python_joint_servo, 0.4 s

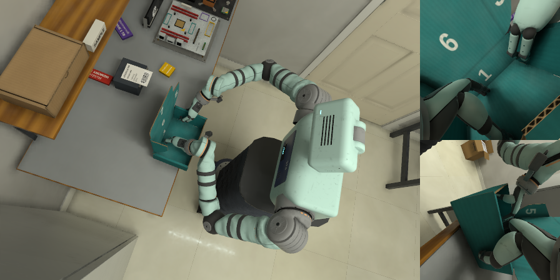R joints 34 47 -32 111 78 -62 -34, 498 -130 850, 51 4 -86, 4 100 6, 17, tips 14 25 104, 21 55 105, 4 54 105. L joints 41 13 -42 106 40 -112 91, 479 4 833, 3 -7 -100, -100 4 -4, 81, tips 13 11 102, 18 -89 104, 4 -90 105. Torso joints 227. Base. Camera 451 331 1961, -8 -33 -94, -94 -29 19
right.servo_j([0.600, 0.820, -0.567, 1.943, 1.364, -1.075, -0.588])
right.gripper.move(0.017)
right.move_thumb(0.014, 0.025, 0.104)
right.move_index(0.021, 0.055, 0.105)
right.move_middle(0.004, 0.054, 0.105)
left.servo_j([0.707, 0.230, -0.734, 1.855, 0.690, -1.956, 1.591])
left.gripper.move(0.081)
left.move_thumb(0.013, 0.011, 0.102)
left.move_index(0.018, -0.089, 0.104)
left.move_middle(0.004, -0.090, 0.105)
torso.move(0.227)
base.move(0.000, 0.000, 0.000)

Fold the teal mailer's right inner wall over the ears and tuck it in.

right.servo_j([0.609, 0.818, -0.572, 1.936, 1.364, -1.085, -0.582])
right.gripper.move(0.012)
right.move_thumb(0.013, 0.025, 0.103)
right.move_index(0.020, 0.056, 0.105)
right.move_middle(0.003, 0.055, 0.105)
left.servo_j([0.701, 0.238, -0.743, 1.836, 0.686, -1.925, 1.585])
left.gripper.move(0.072)
left.move_thumb(0.011, 0.005, 0.102)
left.move_index(0.018, -0.089, 0.105)
left.move_middle(0.003, -0.077, 0.106)
torso.move(0.226)
